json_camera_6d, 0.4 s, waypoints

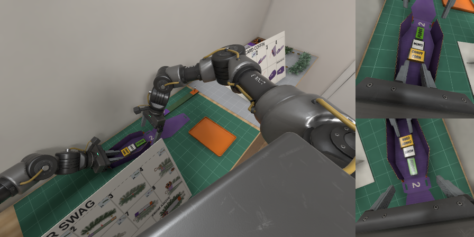R -138 66 760, -32 77 55, -61 -61 50, 108. L -273 173 723, 57 9 82, 62 61 -49, 30. Base. Head -31 51. Camera 1549, 0 -63 -78
{"right": {"position": [-0.138, 0.066, 0.760], "rotation": [-0.725, 0.176, -0.666, -0.611, -0.610, 0.504], "gripper": 0.108}, "left": {"position": [-0.273, 0.173, 0.723], "rotation": [0.546, -0.784, -0.293, 0.617, 0.614, -0.492], "gripper": 0.030}, "base": [0.000, 0.000, 0.000], "head": [-0.550, 0.891]}

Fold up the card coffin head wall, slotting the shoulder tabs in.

{"right": {"position": [-0.133, 0.079, 0.785], "rotation": [-0.787, 0.396, -0.473, -0.610, -0.613, 0.502], "gripper": 0.108}, "left": {"position": [-0.274, 0.179, 0.729], "rotation": [0.554, -0.785, -0.279, 0.618, 0.611, -0.494], "gripper": 0.030}, "base": [0.000, 0.000, 0.000], "head": [-0.549, 0.891]}
